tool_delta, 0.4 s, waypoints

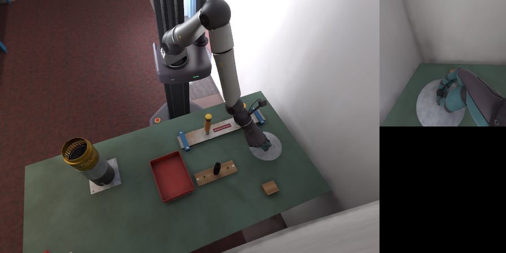R 332 867 442, 62 78 10, 17 0 -99, 14, tips 15 31 124, 23 61 125, 6 61 125, -10 42 57, -22 41 52. Base. Camera 987, -1 86 52, 100 2 0

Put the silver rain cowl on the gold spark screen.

R485498388483500521486t502520493i498489496m499490496r500500500l500500500
